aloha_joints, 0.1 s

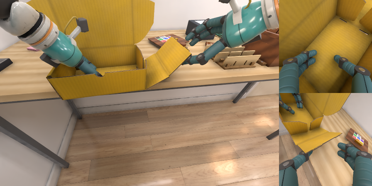R joints 21 43 -9 123 51 -65 59, 484 -194 890, 60 47 -65, 79 -49 37, 65, tips 0 -43 145, 12 40 147, -12 39 146. L joints 33 9 -11 108 24 -95 66, 497 85 821, 38 -34 -86, -77 -63 -10, 45, tips 0 30 144, 12 -30 146, -12 -34 146. Torso joints 469. Base. Head -8 44. Camera 187 -11 1023, 72 -10 -69, -13 -99 0
[0.575, 0.166, -0.185, 1.880, 0.415, -1.657, 1.160, 0.36, 0.000, 0.030, 0.144, 0.012, -0.030, 0.146, -0.012, -0.034, 0.146, 0.359, 0.756, -0.152, 2.143, 0.886, -1.139, 1.033, 0.52, 0.000, -0.043, 0.145, 0.012, 0.040, 0.147, -0.012, 0.039, 0.146, 0.469, 0.000, 0.000, 0.000, -0.133, 0.767]

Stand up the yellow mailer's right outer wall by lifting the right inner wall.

[0.565, 0.166, -0.196, 1.854, 0.400, -1.631, 1.152, 0.34, 0.000, 0.031, 0.145, 0.012, -0.030, 0.146, -0.012, -0.030, 0.146, 0.406, 0.729, -0.129, 2.130, 0.930, -1.196, 1.135, 0.54, 0.000, -0.044, 0.145, 0.012, 0.042, 0.147, -0.012, 0.042, 0.146, 0.468, 0.000, 0.000, 0.000, -0.133, 0.766]
